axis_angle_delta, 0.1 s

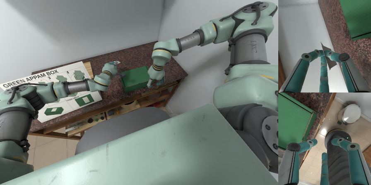R 400 -237 987, 6 0 -100, -100 0 -6, 46, tips 0 -31 147, 27 15 147, -27 15 147. L 628 -37 1013, 86 -41 -32, -41 -17 -90, 0, tips 0 8 147, 6 -3 146, -5 -6 146. Base. Head -20 59. Camera 91 -25 1479, 48 -17 -86, -34 -94 0

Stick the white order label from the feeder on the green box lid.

right position: 0.9 -0.4 0.2; rotation: -0.40 -0.92 0.05 0.1; gripper: 4.6; thumb: 0.0 0.0 0.0; index: 0.0 0.0 0.0; middle: 0.0 0.0 0.0
left position: -0.5 -0.9 -0.1; rotation: 0.01 0.01 -1.00 1.5; thumb: 0.0 -0.6 -0.3; index: -0.7 0.4 -0.4; middle: 0.6 0.6 -0.4
